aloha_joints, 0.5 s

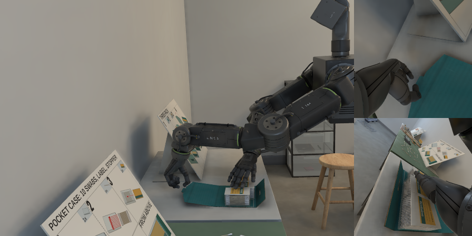R joints 60 -5 -92 82 40 -46 29, 406 249 18, 6 13 -99, 38 92 14, 26, tips 47 87 62, 22 122 80, 3 129 85, -15 122 82, -34 103 71. L joints 60 29 -49 53 54 -75 -9, 636 286 28, -31 17 -93, -88 33 35, 8, tips 15 -25 91, 15 -54 92, 5 -36 62, -8 -33 55, -18 -33 50. Torso joints 701. Base. Camera 400 1532 532, 18 -96 -19, -98 -17 -7
[1.040, 0.514, -0.860, 0.923, 0.946, -1.311, -0.152, 0.09, 0.015, -0.025, 0.091, 0.015, -0.054, 0.092, 0.005, -0.036, 0.062, -0.008, -0.033, 0.055, -0.018, -0.033, 0.050, 1.052, -0.081, -1.599, 1.433, 0.697, -0.796, 0.510, 0.32, 0.047, 0.087, 0.062, 0.022, 0.122, 0.080, 0.003, 0.129, 0.085, -0.015, 0.122, 0.082, -0.034, 0.103, 0.071, 0.701, 0.000, 0.000, 0.000]

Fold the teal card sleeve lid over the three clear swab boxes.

[1.086, 0.453, -0.939, 0.766, 0.975, -1.293, -0.191, 0.09, 0.014, -0.024, 0.091, 0.015, -0.053, 0.092, 0.005, -0.036, 0.062, -0.008, -0.034, 0.055, -0.018, -0.032, 0.050, 1.059, -0.093, -1.603, 1.410, 0.726, -0.816, 0.502, 0.13, 0.048, 0.087, 0.063, 0.022, 0.122, 0.080, -0.001, 0.115, 0.098, -0.015, 0.122, 0.082, -0.034, 0.103, 0.071, 0.700, 0.000, 0.000, 0.000]
